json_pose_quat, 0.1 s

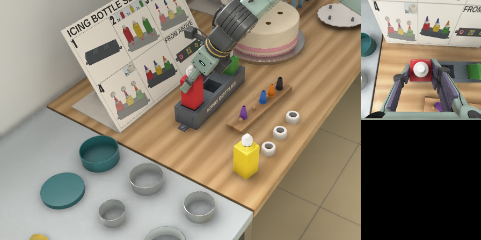R 737 283 127, 51 -1 -86, -2 -100 0, 43. Base. Camera 176 1087 869, 45 -60 -66, -82 -56 -5
{"arm": {"position": [0.737, 0.283, 0.127], "rotation": [0.005, 0.965, -0.010, 0.264], "gripper": 0.043}, "base": [0.000, 0.000, 0.000]}

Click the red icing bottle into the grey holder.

{"arm": {"position": [0.737, 0.283, 0.109], "rotation": [0.004, 0.965, -0.006, 0.264], "gripper": 0.032}}
